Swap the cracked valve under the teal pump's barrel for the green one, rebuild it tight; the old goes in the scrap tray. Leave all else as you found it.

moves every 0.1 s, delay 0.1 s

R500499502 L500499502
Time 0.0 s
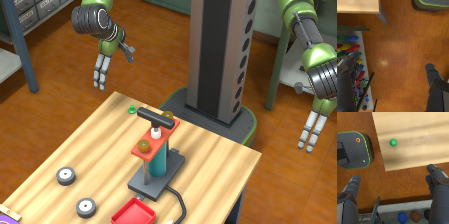C546 R460721506500600500443500418126t500425646i512574647m488574647e468639573 L597721448500600500557500582126t500575645i512426647m488426647e579648518

R499500501499498500500 L497499501499500501500
R499502500497496500500 L491501500497501504500
R498504498494491501500 L481503499494503509500
R497507496491485501500 L469506499492504514500
R497509494487475502500 L456508502489504520500
R496509491484466503500 L443509505487504527500
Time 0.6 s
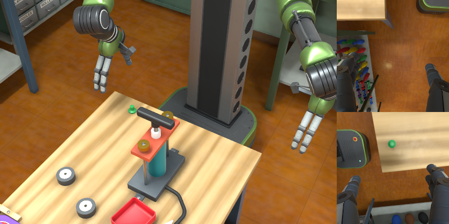C546 R459722505500600494451495413126t500425646i512574647m488574647e468640574 L592722447491599495559509580126t500575645i512426647m488426647e578650521

R497506491484458504500 L434509511487502533500
R498500492485452505500 L429507517488499537500
R499493495488448505500 L429504523492495539500
R500487499491446506500 L431501527496491540500
R501480503495445507500 L434498530500488540500
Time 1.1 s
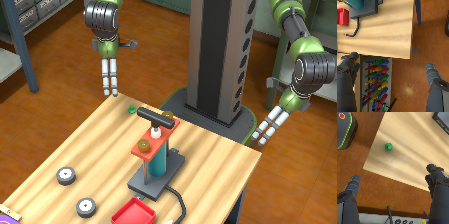C546 R458724500506596473511473404126t500425646i512574647m488574647e472647582 L563726451447582479545549575126t500575645i512426647m488426647e577658536

R502475506498445508500 L436496531504486541500
R502468509501445508500 L438494532508485541500
R501463513503445509500 L439491531512483541500
R501457515504445510500 L439489531515482540500
R501453517505445510500 L439487530517482539500
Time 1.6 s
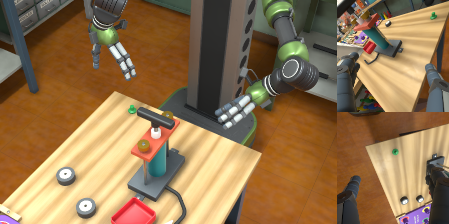C546 R459713502516597480581475446126t500425646i512574647m488574647e476653590 L534723463415542467495556583126t500575645i512426647m488426647e575664549

R500449517506446511500 L440487529518482537500
R500447516506448511500 L441488528519483534500
R500451513504453511500 L447491527518485528500
R500457511503460510500 L455493525516488522500
R500467508501470508500 L466496520512491515500
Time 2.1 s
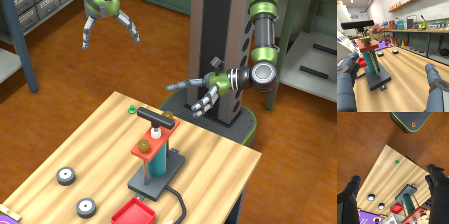C546 R459691509509600498598492520126t500425646i512574647m488574647e479657597 L508717475414506450452519586126t500575645i512426647m488426647e572666562

R500476505500479506500 L475497516508494510500
R500487503500487504500 L485499510505497506500
hold
R500498501
L500499501500500500500
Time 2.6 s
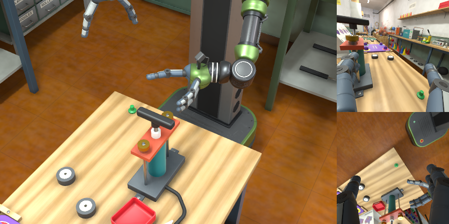C546 R458682510500600500586500550126t500425646i512574647m488574647e480659599 L498716480418500443443500582126t500575645i512426647m488426647e571667567

hold
hold
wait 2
R500499502
L499498502
R500499503
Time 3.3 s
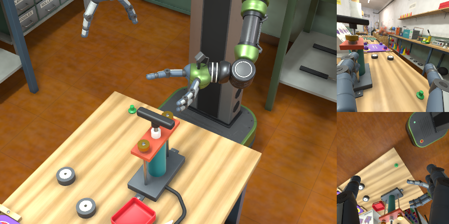C546 R458681510500600500586500550126t500425646i512574647m488574647e480659599 L498716480418500442442500582126t500575645i512426647m488426647e571667567

hold
L500499502
hold
R500499501
hold
B501498503
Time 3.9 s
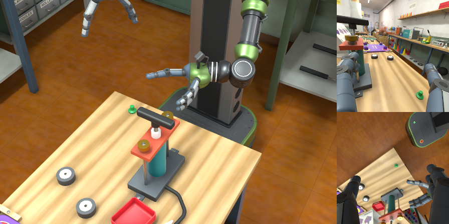C546 R458681511500600500586500550126t500425646i512574647m488574647e480659599 L497716481418500443443500582126t500575645i512426647m488426647e571667568

B502494507
B503489511
B504484515
B505480520
B507476525
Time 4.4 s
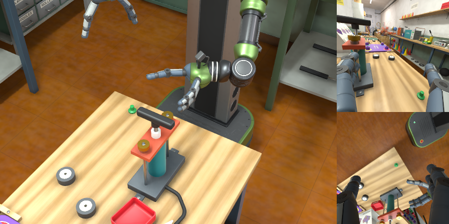C546 R458681509500600500585500553126t500425646i512574647m488574647e476659599 L498716480420500440440500580126t500575645i512426647m488426647e568667570

B508472529
B510468534
B511465538
B512461542
B513457545
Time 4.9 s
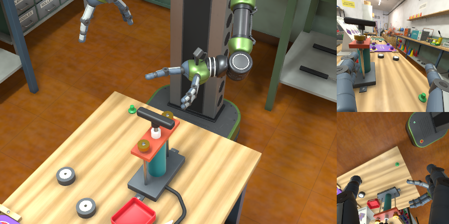C546 R456681506500600500578500562126t500425646i512574647m488574647e464659596 L499716482427500431431500573126t500575645i512426647m488426647e559667578

B515454549
B516451552
B517448555
B518444559
B519442562
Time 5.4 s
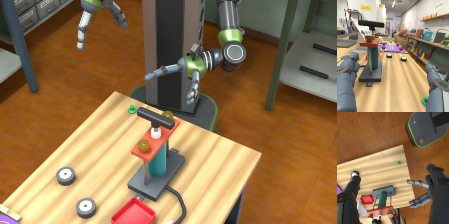C546 R454681499500600500566500576126t500425646i512574647m488574647e445659590 L500716483441500419419500559126t500575645i512426647m488426647e542667589

B520439565
B521437567
B522435569
B523434571
B523432573
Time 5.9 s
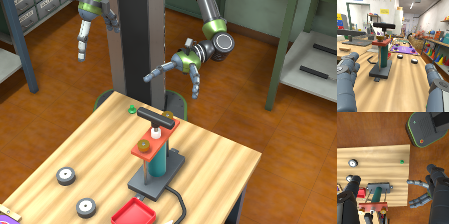C546 R453681490500600500545500589126t500425646i512574647m488574647e422659576 L502716486462500407407500538126t500575645i512426647m488426647e516667599

B524430574
B524429575
B525428577
B525428578
B525427578
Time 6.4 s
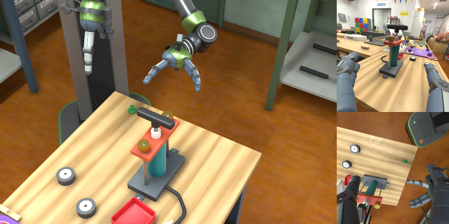C546 R454681480500600500519500598126t500425646i512574647m488574647e401659554 L502716489489500401401500511126t500575645i512426647m488426647e486667601

B525427578
B525427578
B525428577
B525428577
B525429576
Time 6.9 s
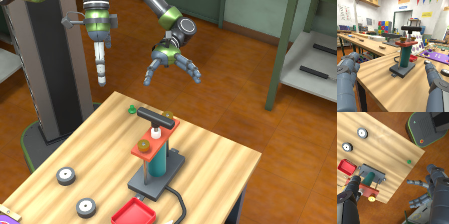C546 R458681469500600500490500600126t500425646i512574647m488574647e387658525 L502716492518500402402500482126t500575645i512426647m488426647e454667595

B524430575
B523432573
B523433572
B522434570
B521436567
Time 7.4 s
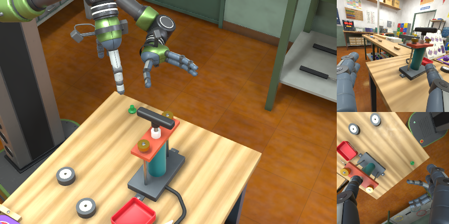C546 R465681461500600500463500593126t500425646i512574647m488574647e382659496 L501716495544500410410500456126t500575645i512426647m488426647e427667581

B520439565
B520442562
B519444560
B517447557
B516450553
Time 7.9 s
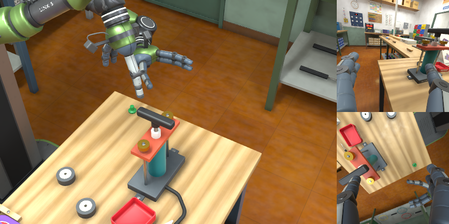C546 R473681456500600500442500582126t500425646i512574647m488574647e383659470 L500716497564500423423500436126t500575645i512426647m488426647e407667563

B515453549
B514456546
B512460543
B511464539
B510468534
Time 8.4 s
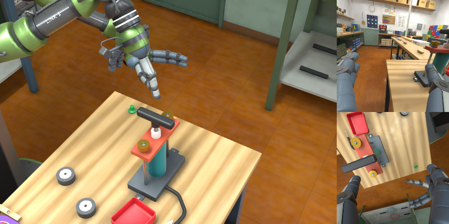C546 R480681453500600500429500570126t500425646i512574647m488574647e389659450 L498716499577500436436500423126t500575645i512426647m488426647e395667547

B509471530
B507475526
B506480522
R498499501 B504484517
B503488512
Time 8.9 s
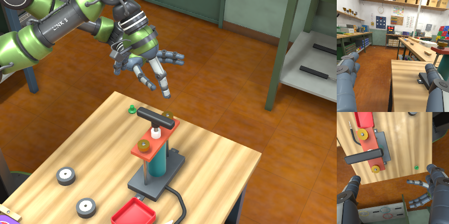C546 R484681452500600500421500562126t500425646i512574647m488574647e394659440 L497716500584500445445500416126t500575645i512426647m488426647e390667536

B502492508
hold
hold
hold
R501507501500499500500
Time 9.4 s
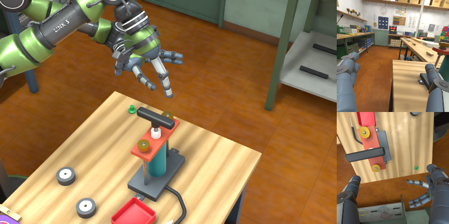C546 R485681452500600500420500560126t500425646i512574647m488574647e395659437 L497716500585500447447500415126t500575645i512426647m488426647e388667534

R504517500500498500500
R507531500
R511541500
R511547501
R510547502
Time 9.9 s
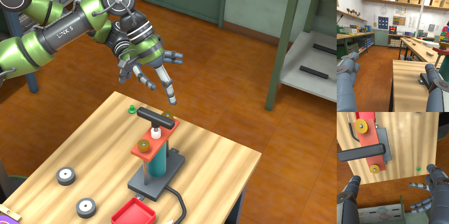C546 R487690453499600499419500558126t500425646i512574647m488574647e394659437 L497716500585500447447500415126t500575645i512426647m488426647e388667534

R506538501
R501527502
R496514509
R491506518
R488500521
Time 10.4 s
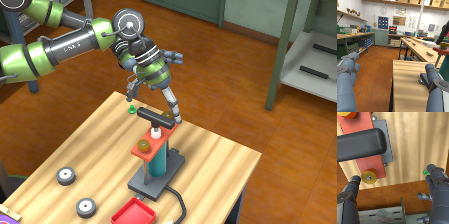C546 R490706454499600500419500558126t500425646i512574647m488574647e394659437 L497716500585500447447500415126t500575645i512426647m488426647e388667534

R486499519
R482499513t500504502
R479499507t500506503
R477499498t500506503
R479499489t500506503
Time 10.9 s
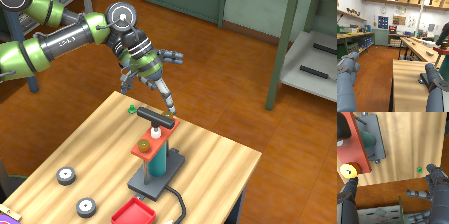C546 R485706462500600500418500557126t500422644i512574647m488574647e391660439 L497716500585500447447500415126t500575645i512426647m488426647e388667534

R483500481
R489501476t500501500
R499501476
R508500479t500496498
R515500485500501500500t500492497
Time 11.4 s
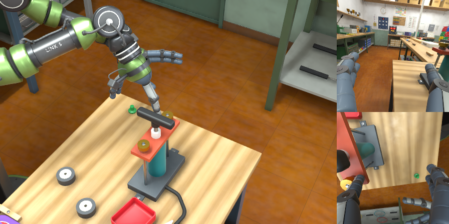C546 R479706457500600500418500558123t500433649i512574647m488574647e385663435 L497716500585500447447500415126t500575645i512426647m488426647e388667534

R520501492t500489496
R521500502t500488495
R521498510t500488495
R516497518t500493496
R507498521
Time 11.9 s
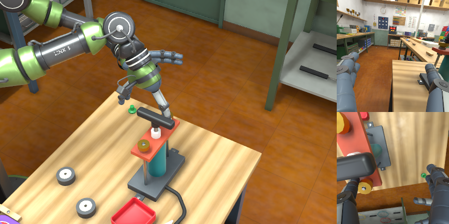C546 R486706453500600500420500560126t500421644i512574647m488574647e391660436 L497716499585500447447500415126t500575645i512426647m488426647e389667534

R497498520t500501500
R489498517t500503502
R484498511t500504502
R481498505t500505503
R479499497t500507503
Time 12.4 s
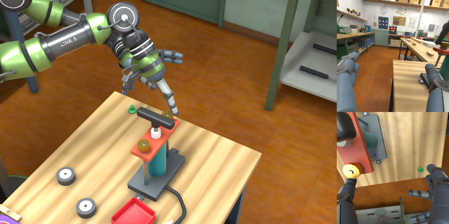C546 R486706462500600500418501558126t500419642i512574647m488574647e392660439 L497716501585500447447500415126t500575645i512426647m488426647e388667534

R480499489t500507504
R483501481t500505503
R488502475t500503502
R498502474
R508500478t500496498
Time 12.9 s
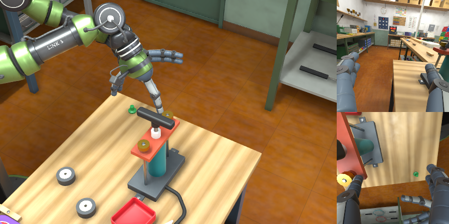C546 R479705459501600499418501557126t500430648i512574647m488574647e385662436 L497716501585500447447500415126t500575645i512426647m488426647e388667534

R515500484t500493497
R520501492t500490496
R522500502t500489495
R521499510t500490495
R515498518t500494497
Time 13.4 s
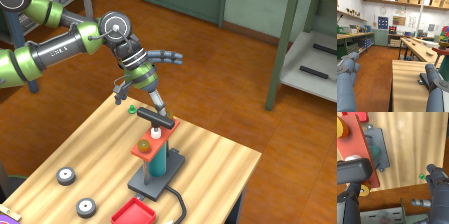C546 R484706452500600499420500560126t500426646i512574647m488574647e389661435 L497716499585500447447500415126t500575645i512426647m488426647e389667534

R507498521
R498498520t500502501
R490498517t500504502
R484498511t500505502
R480498505t500506503
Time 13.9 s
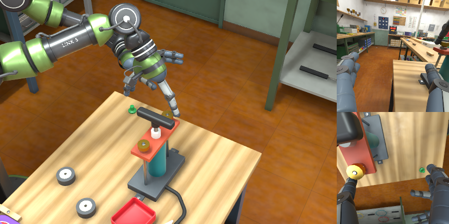C546 R487706460500600499419500558126t500419643i512574647m488574647e393659439 L497716501585500447447500415126t500575645i512426647m488426647e388667534

R479499497t500506503
R480499489t500506503
R484500481
R489502475t500502501
R499501475t500498499
